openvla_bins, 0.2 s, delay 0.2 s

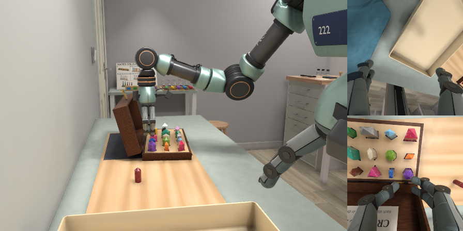R -84 49 935, 2 98 18, 15 18 -97, 25, tips 0 -21 146, 12 21 147, -12 20 146. L 161 101 283, -4 89 46, -64 -38 67, 126, tips 0 75 145, 12 -74 147, -12 -74 147. Base. Camera 348, 0 -98 -21

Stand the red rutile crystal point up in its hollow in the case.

125 137 91 122 154 137 49 128 128 128 128 128 128 128 128 128 128 128 128 128 128 128 255 128 128 128 128 128 128 128 128 128 128 128 128
